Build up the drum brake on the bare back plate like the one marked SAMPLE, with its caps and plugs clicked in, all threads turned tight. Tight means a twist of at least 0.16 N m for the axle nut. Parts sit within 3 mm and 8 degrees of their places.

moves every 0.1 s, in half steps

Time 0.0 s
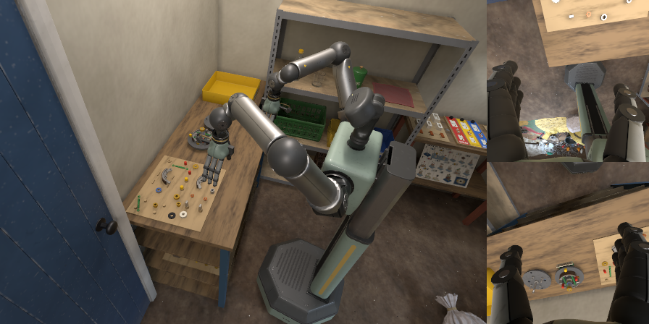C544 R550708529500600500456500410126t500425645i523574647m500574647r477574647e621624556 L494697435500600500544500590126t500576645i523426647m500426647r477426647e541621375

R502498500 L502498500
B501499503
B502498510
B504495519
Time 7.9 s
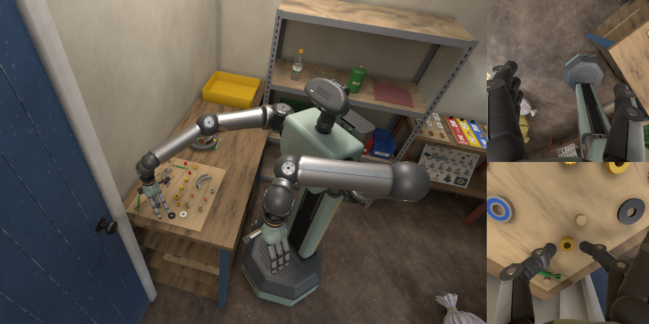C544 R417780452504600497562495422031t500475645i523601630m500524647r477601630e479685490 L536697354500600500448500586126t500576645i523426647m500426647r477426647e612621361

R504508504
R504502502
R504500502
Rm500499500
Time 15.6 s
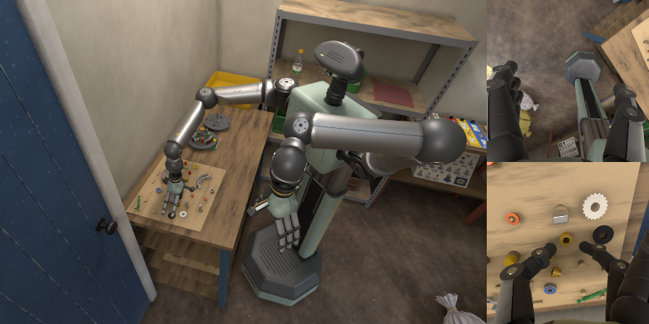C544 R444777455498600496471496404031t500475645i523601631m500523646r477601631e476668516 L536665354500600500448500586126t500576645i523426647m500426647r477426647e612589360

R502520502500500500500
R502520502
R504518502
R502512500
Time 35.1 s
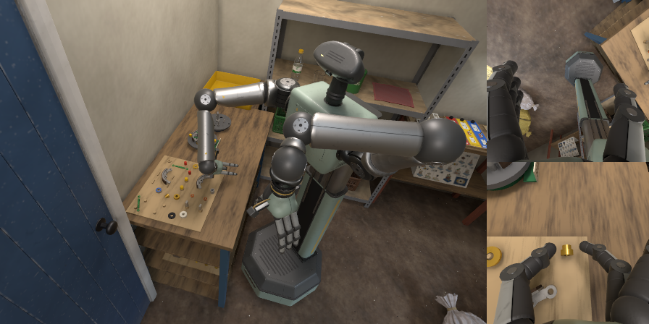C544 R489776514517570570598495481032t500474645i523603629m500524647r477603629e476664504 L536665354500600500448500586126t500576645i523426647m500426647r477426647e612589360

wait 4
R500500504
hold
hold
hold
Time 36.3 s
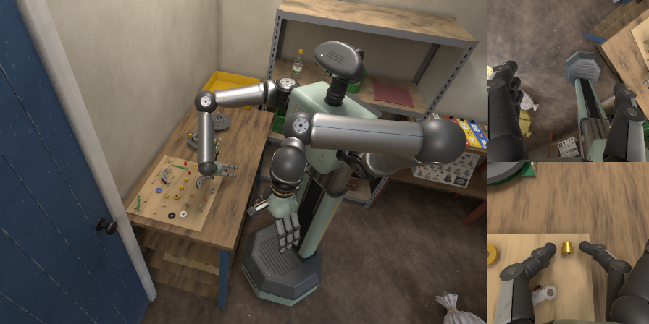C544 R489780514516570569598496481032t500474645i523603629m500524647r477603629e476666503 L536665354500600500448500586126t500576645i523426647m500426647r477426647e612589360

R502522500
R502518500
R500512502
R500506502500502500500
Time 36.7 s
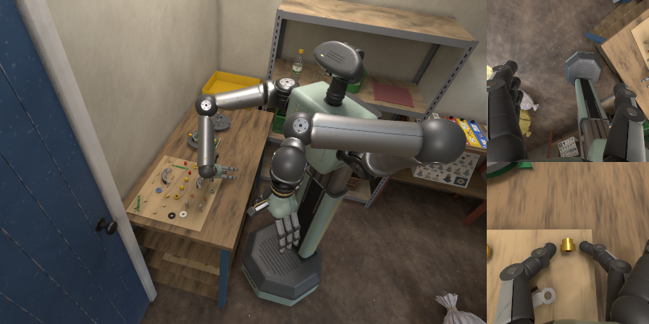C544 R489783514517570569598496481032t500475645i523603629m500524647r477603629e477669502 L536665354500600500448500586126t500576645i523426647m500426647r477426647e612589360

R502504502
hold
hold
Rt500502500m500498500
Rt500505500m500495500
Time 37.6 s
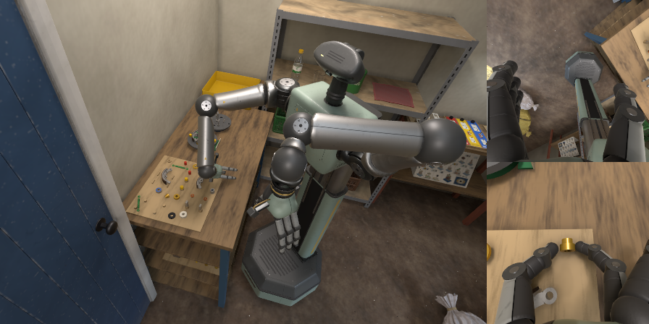C544 R488783514516570569598496480022t500477645i523603629m500518647r477603629e477669502 L536665354500600500448500586126t500576645i523426647m500426647r477426647e612589360

Rt500506500
Rt500503499m500497499
Rt500506498i500496503m500492497r500496503
Ri500494505r500494505
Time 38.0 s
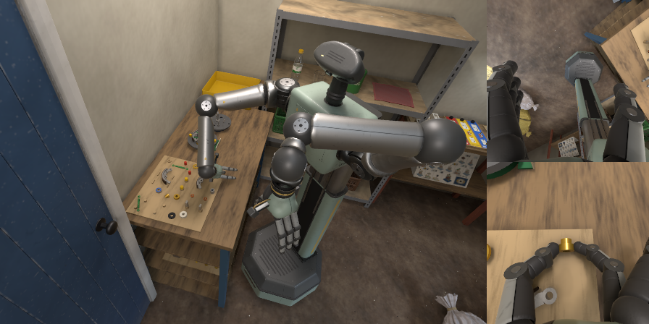C544 R488783514516570569598496480017t500480645i523601631m500514646r477601631e477669502 L536665354500600500448500586126t500576645i523426647m500426647r477426647e612589360

Rt500506498i500494505m500492497r500494505
R504496502i500494505r500494505
R504492502i500494505m500493498r500494505
R504484502i500493505m500494498r500493505
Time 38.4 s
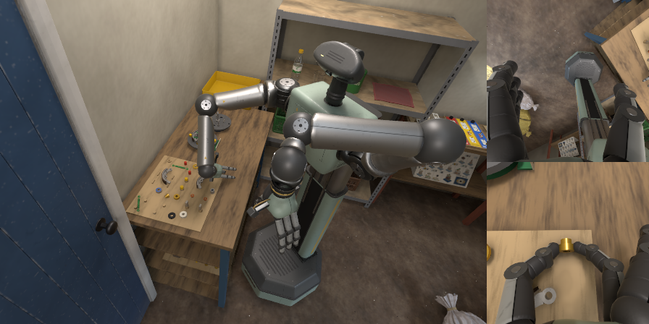C544 R489782514517570569598496480016t500480645i523594636m500514646r477594636e477669502 L536665354500600500448500586126t500576645i523426647m500426647r477426647e612589360

R502480500t500504499i500496503m500496499r500496503
R502486500i500499500r500499500
Ri500499500m500495498r500499500
hold
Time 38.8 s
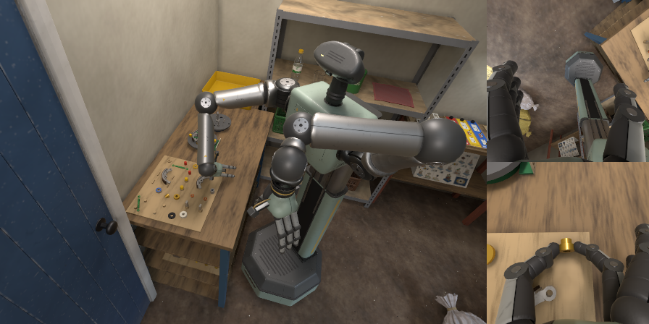C544 R489780514517570569598495480017t500480645i523590638m500515647r477590638e476667503 L536665354500600500448500586126t500576645i523426647m500426647r477426647e612589360

hold
R500496502498500500500
R500494502494500500500m500494498
R502490502488500503500i500499501r500499501
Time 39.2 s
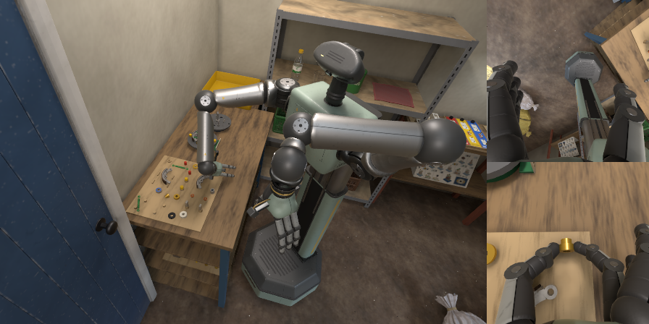C544 R489780513517573567598495481017t500480645i523590638m500515646r477590638e476666505 L536665354500600500448500586126t500576645i523426647m500426647r477426647e612589360

R502488506480500505500
R500488506470500506500
R502490506462500507500
R503494508455500509500e512474639
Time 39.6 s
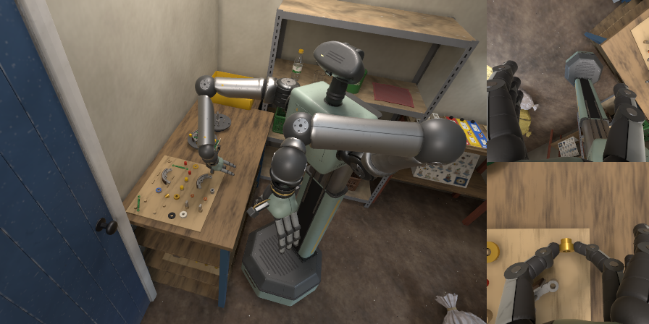C544 R488778514513587547598495482017t500480645i523589639m500515646r477589639e475658522 L536665354500600500448500586126t500576645i523426647m500426647r477426647e612589360

R503496508449502512500e534494672
R503498508447502512500t500505499i500499501m500493498r500499501e557504676
R501496508449502512500t500504499m500494498e576506663
R501496508449502510500
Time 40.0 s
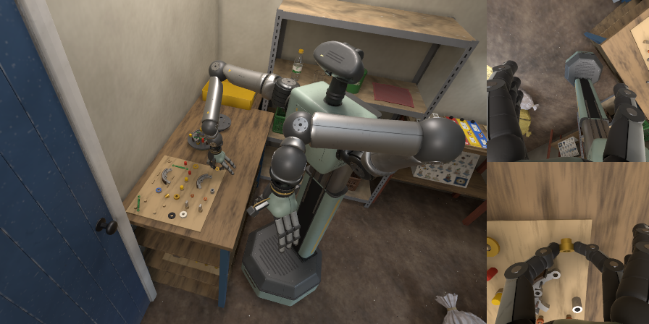C544 R488778515505599510598497482016t500480645i523589640m500515647r477589640e486657560 L536665355500600500448500586126t500576645i523426647m500426647r477426647e612589361

R503500508447500510500
R505502508447500512500t500505498i500500499m500493497r500500499
R503500510445502512500t500506498m500491497
R503500510445502510500i500498501m500490496r500498501e608500574 Le496500502
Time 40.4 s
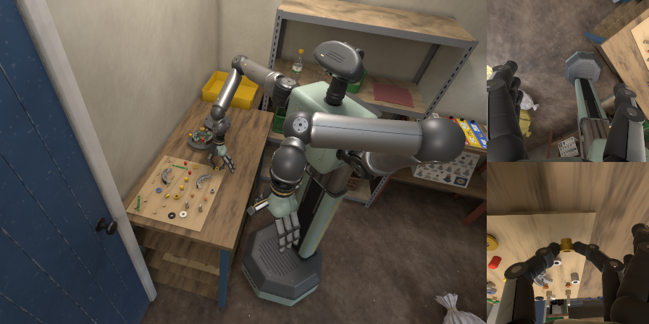C544 R488778517499597476598497482016t500481645i523588640m500514646r477588640e512661588 L536665355500600500448500586126t500576645i523426647m500426647r477426647e612589360

R503502510445502512500t500507498i500494504m500489496r500494504e571484545
R501502510445502512500i500494503m500490497r500494503e546478527
R499498510451500512500i500494503m500489496r500494503e523486512
R500498506463500509500t500508497i500496502m500488495r500496502e500496502
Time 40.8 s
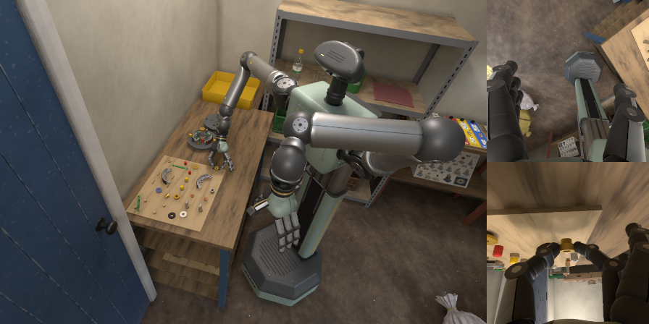C544 R487778518491579440598498483016t500481645i523581643m500514647r477581643e523658595 L536665355500600499448500586126t500576645i523426647m500426647r477426647e612589361

R504500506472500506500i500496502m500487495r500496502
R504500502482500503500t500507498m500490496
R504500500490500503500t500504499i500499500m500494498r500499500
Ri500504498r500504498
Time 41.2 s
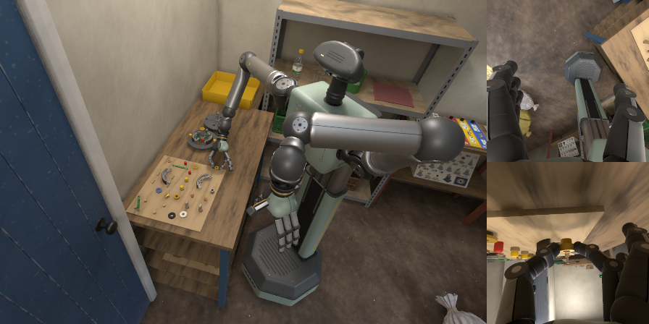C544 R488779518489571431598498483016t500481645i523578645m500514647r477578645e522658594 L536665355500600499448500586126t500576645i523426647m500426647r477426647e612589361

R504498498498500500500i500507497r500507497
R502498498i500507496r500507496
Ri500505497r500505497
hold
hold
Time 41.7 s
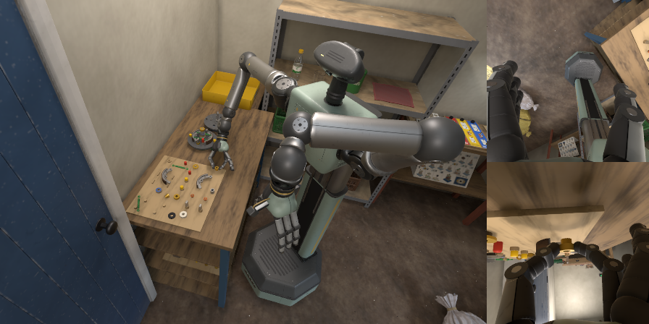C544 R488779518489571430598498483016t500481645i523587640m500514647r477587640e522659594 L536665355500600499448500586126t500576645i523426647m500426647r477426647e612589361

hold
Ri500502499r500502499
hold
R504498498
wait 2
R502504500
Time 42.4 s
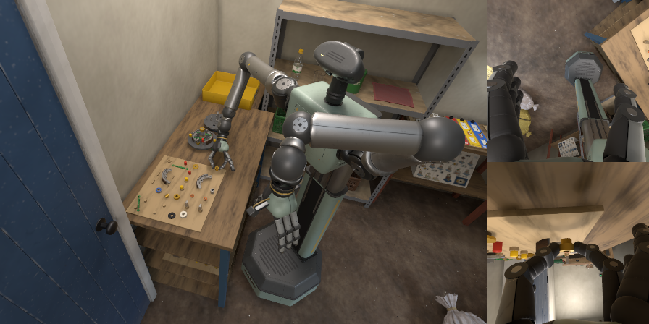C544 R488779518489571430598498483016t500481645i523588640m500514647r477588640e522659594 L536665355500600499448500586126t500576645i523426647m500426647r477426647e612589361

R500510500
R500514500
R502514498
R504512498
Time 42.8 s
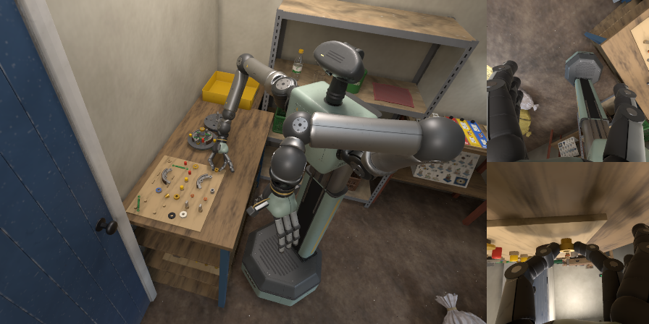C544 R487782518489571430599498483016t500481645i523588640m500514647r477588640e519660592 L536665355500600499448501586126t500576645i523426647m500426647r477426647e612589361

R502508500
R502504500
Rt500503499m500495499
R504500500t500501500m500498500
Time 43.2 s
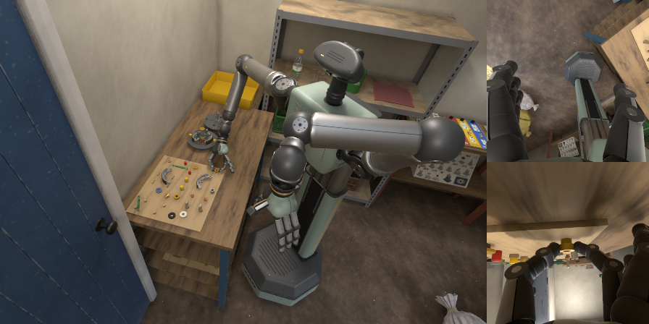C544 R488783518489571430599498483017t500481645i523588640m500515647r477588640e518661592 L536665355500600499448501586126t500576645i523426647m500426647r477426647e612589361

Rt500499500m500501500
R502498500
Rt500499500m500501499
Rt500499500
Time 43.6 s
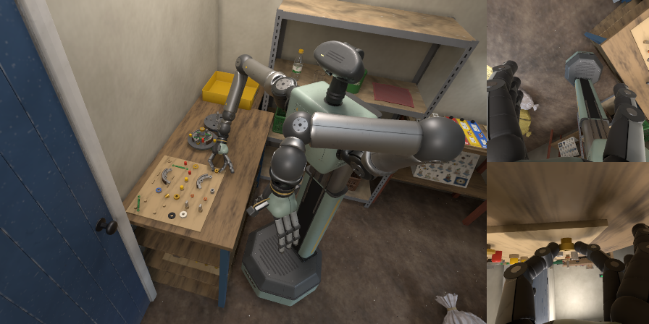C544 R488783518489571430599498483019t500479645i523588640m500516647r477588640e517661592 L536665355500600499448500586126t500576645i523426647m500426647r477426647e612589361

Rt500497500m500503500
Rt500496500m500504500
Ri500503498m500505500r500503498
Rt500499500i500509494r500509494
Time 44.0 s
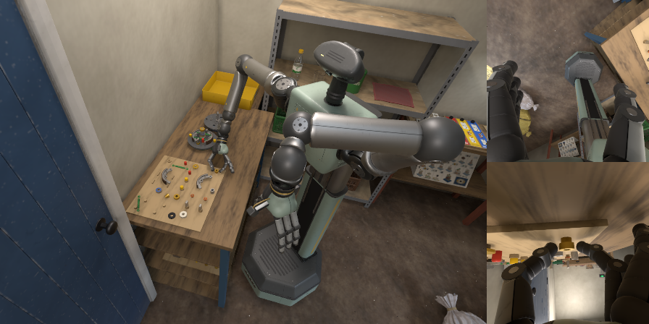C544 R488783518489571430599498483027t500476645i523589639m500520647r477589639e517661592 L536665355500600499448500586126t500576645i523426647m500426647r477426647e612589361

Ri500511493r500511493
Ri500510493r500510493
Ri500507495r500507495
hold
Ri500502498r500502498
Ri500502498r500502498
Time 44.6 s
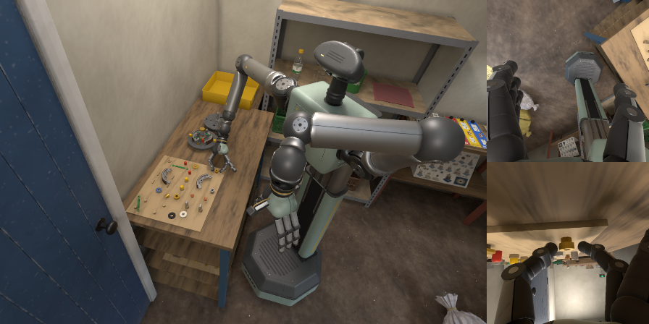C544 R488783518489571430599498483028t500476645i523600631m500522647r477600631e517661592 L536665355500600499448501586126t500576645i523426647m500426647r477426647e612589361

Ri500503497r500503497
hold
R502492500
R502482500t500499499m500501500
R504468498500502500500t500498499m500502500
R504456498504506500500e529472516 Le494500500
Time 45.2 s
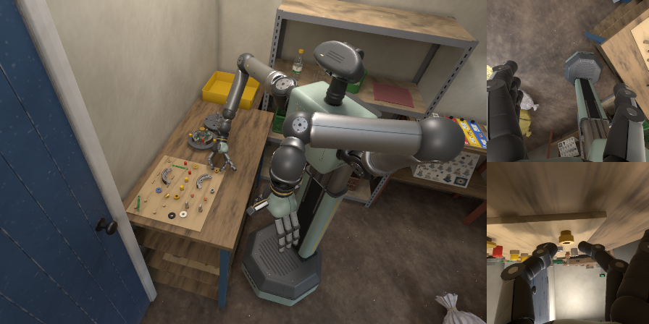C544 R487780518489571431598498482029t500476645i523600631m500522647r477600631e521659593 L536665355500600499448501586126t500576645i523426647m500426647r477426647e612589361

R504454498510516497500
R504462498518530495500
R504474494527546488500
R503486492535560481500
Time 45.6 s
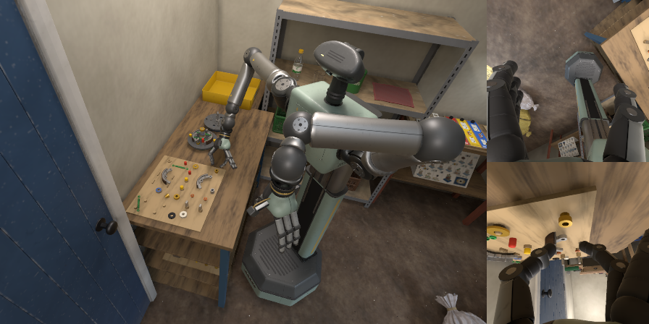C544 R488772518478580445592497460032t500474645i523600631m500524647r477600631e528653597 L536665355500600499448500586126t500576645i523426647m500426647r477426647e612589361

R501492490536562475500
R501496490532560472500
R498498494528562470500
R498500496524562466500
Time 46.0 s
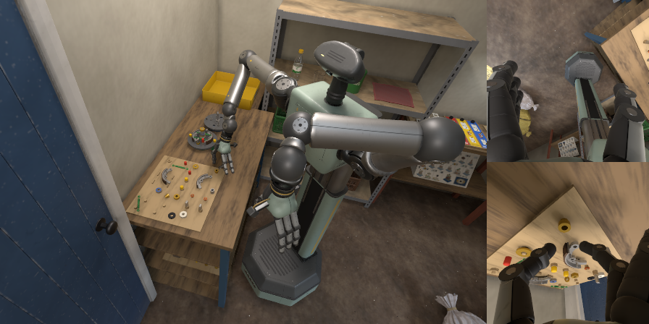C544 R487771516477595477563496422032t500474645i523600631m500524647r477600631e519657593 L536665355500600499448500586126t500576645i523426647m500426647r477426647e612589361

R496502496521562464500
R496508496518556467500
R498512498512548469500
R500512500506534477500
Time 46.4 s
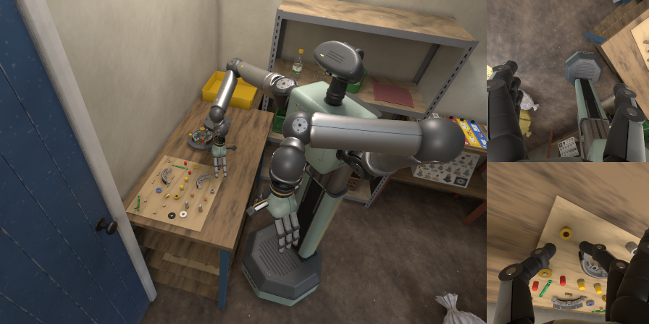C544 R487773516495600495524496403032t500474645i523600631m500524647r477600631e505664582 L536665354500600500448500586126t500576645i523426647m500426647r477426647e612589361

R502510500503520488500
R504506500502508494500
hold
hold
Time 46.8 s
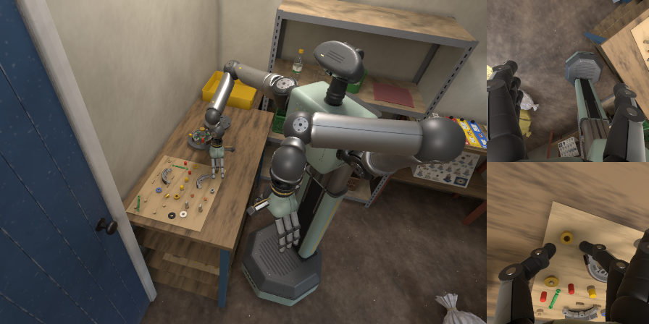C544 R487774516500600496515496401032t500474645i523600631m500524647r477600631e503665580 L536665355500600499448500586126t500576645i523426647m500426647r477426647e612589361

hold
R502506500
R502514500
R502520500
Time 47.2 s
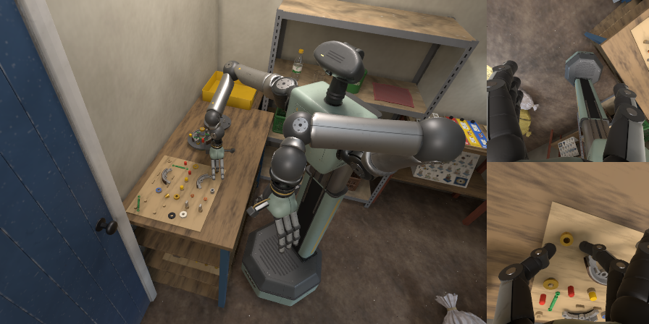C544 R487777516501600496515496401032t500474645i523600631m500524647r477600631e502665580 L536665355500600500448500586126t500576645i523426647m500426647r477426647e612589361

R502522500
R502520498
R502518500
R502512500
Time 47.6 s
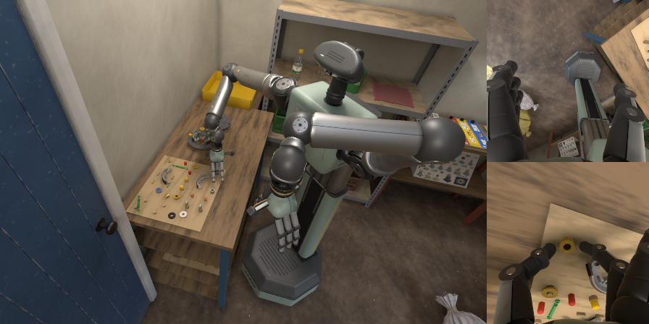C544 R487782516501600496515496401032t500474645i523600631m500524647r477600631e501667578 L536665355500600500448500586126t500576645i523426647m500426647r477426647e612589361

R502506500
hold
R504500500
Rt500501500i500502498m500498500r500502498
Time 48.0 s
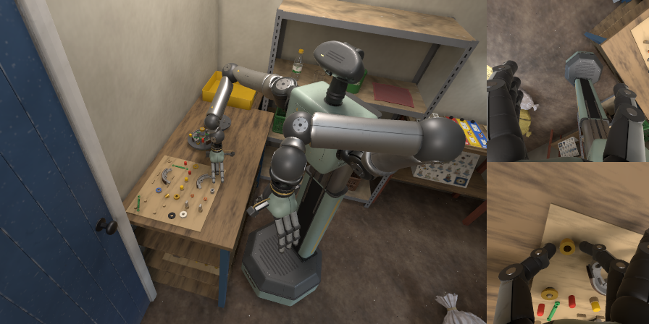C544 R487782516500600496515496401032t500474645i523600631m500524647r477600631e501668578 L536665355500600499448500586126t500576645i523426647m500426647r477426647e612589361

Rt500504500m500495500
Rt500508500m500491500
Rt500511500m500495500
Rt500504500i500503497m500495500r500503497
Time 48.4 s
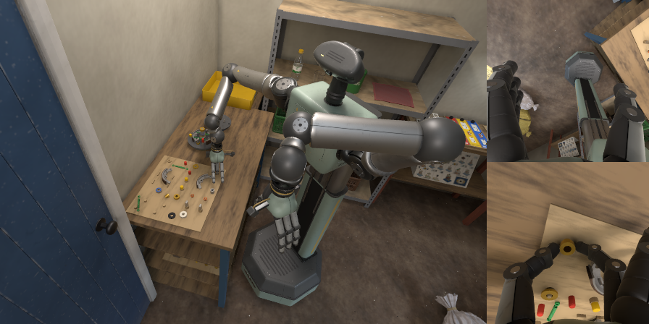C544 R487782516501600496515496401019t500481645i523599632m500518647r477599632e501668578 L536665355500600500448500586126t500576645i523426647m500426647r477426647e612589361

Rt500499500m500498499
Rt500501499i500502498m500491497r500502498
Rt500506498i500499500m500487495r500499500
Rt500510496i500496503m500485494r500496503
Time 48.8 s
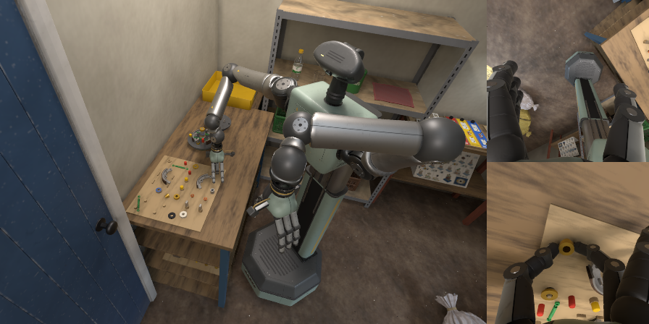C544 R487782516501600496515496401017t500480645i523597634m500515646r477597634e501668578 L536665355500600500448500586126t500576645i523426647m500426647r477426647e612589361

Ri500494504m500487495r500494504
Ri500496503r500496503
Ri500498502r500498502
Rt500509497
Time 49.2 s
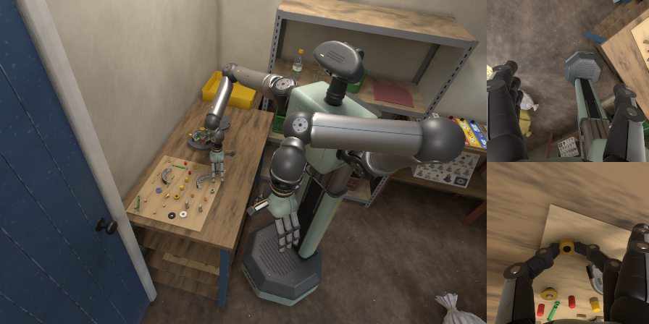C544 R487782516501600496515496401016t500481644i523589640m500515646r477589640e501668578 L536665355500600500448500586126t500576645i523426647m500426647r477426647e612589361

Ri500500499
R502496500
R502494500i500497502r500498501
R502492500i500493504
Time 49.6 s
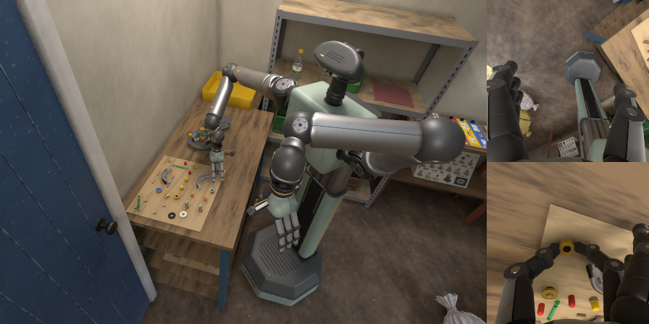C544 R487782516501600496515496401016t500481644i523588640m500515646r477589640e501668578 L536665355500600500448500586126t500576645i523426647m500426647r477426647e612589361

R502490500
R500486506i500497502r500497502
R501480516i500498501r500496502
R503464536
